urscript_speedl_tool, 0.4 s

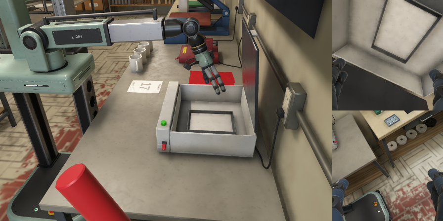R -760 278 583, 59 77 -24, -56 17 -81, 126, tips 0 -75 146, 12 74 147, -12 74 147. L 172 491 969, 36 92 -13, -20 21 96, 126, tips 0 78 144, 12 -76 145, -12 -75 145. Camera 692, -2 53 85, 100 3 0

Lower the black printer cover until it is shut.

speedl(in_tool([0.000, 0.000, 0.000, 0.00, 0.00, 0.00]), a=5) # right
rq_move(0) # right
set_thumb([0.000, 0.000, 0.000]) # right
set_index([0.000, 0.000, 0.000]) # right
set_middle([0.000, 0.000, 0.000]) # right
speedl(in_tool([-0.040, -0.034, -0.119, 0.19, -0.17, -0.66]), a=5) # left
rq_move(26) # left
set_thumb([0.000, -0.020, 0.008]) # left
set_index([0.000, 0.015, 0.006]) # left
set_middle([0.000, 0.016, 0.008]) # left
